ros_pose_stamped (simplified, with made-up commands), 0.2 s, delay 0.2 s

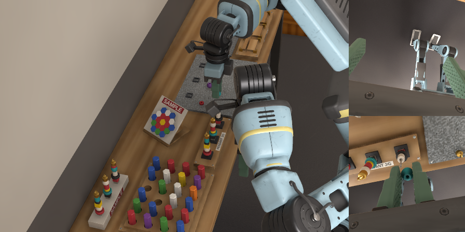R 526 -70 955, 0 0 -100, 1 -100 0, 17. L 355 294 1093, 0 0 -100, 0 -100 0, 110. Base. Camera 187 1230 2040, 26 -71 -66, -95 -30 -5
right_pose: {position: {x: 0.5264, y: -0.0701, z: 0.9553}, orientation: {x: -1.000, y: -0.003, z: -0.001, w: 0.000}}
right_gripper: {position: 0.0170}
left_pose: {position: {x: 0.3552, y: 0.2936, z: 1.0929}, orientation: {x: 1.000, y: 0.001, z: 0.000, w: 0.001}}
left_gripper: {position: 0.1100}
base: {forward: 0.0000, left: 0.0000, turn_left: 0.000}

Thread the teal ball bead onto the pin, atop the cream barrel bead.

right_pose: {position: {x: 0.5219, y: -0.0569, z: 0.9467}, orientation: {x: -1.000, y: -0.003, z: 0.000, w: 0.002}}
right_gripper: {position: 0.0121}
left_pose: {position: {x: 0.3554, y: 0.2934, z: 1.0929}, orientation: {x: 1.000, y: 0.001, z: 0.000, w: 0.001}}
base: {forward: -0.0002, left: 0.0000, turn_left: 0.000}
